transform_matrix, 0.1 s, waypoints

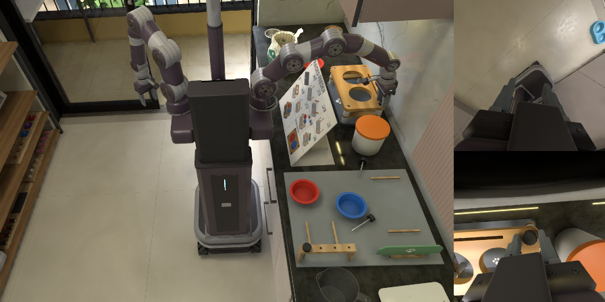R 64 -733 132, 1 -15 -99, -99 -11 1, 38. L 240 365 53, 0 0 -100, 64 -77 0, 56. Base. Camera -1129 -33 1260, 64 1 -77, -3 -100 -4
right matrix: 0.114 -0.993 0.010 0.064 -0.982 -0.114 -0.153 -0.733 0.153 0.007 -0.988 0.132; gripper: 0.038
left matrix: 0.772 0.636 0.002 0.240 0.636 -0.772 0.001 0.365 0.002 0.001 -1.000 0.053; gripper: 0.056
base: 0.000 0.000 0.000

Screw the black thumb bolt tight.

right matrix: 0.377 -0.926 0.008 0.064 -0.915 -0.374 -0.152 -0.733 0.144 0.050 -0.988 0.131
left matrix: 0.771 0.636 0.002 0.241 0.636 -0.771 0.001 0.365 0.002 0.000 -1.000 0.053
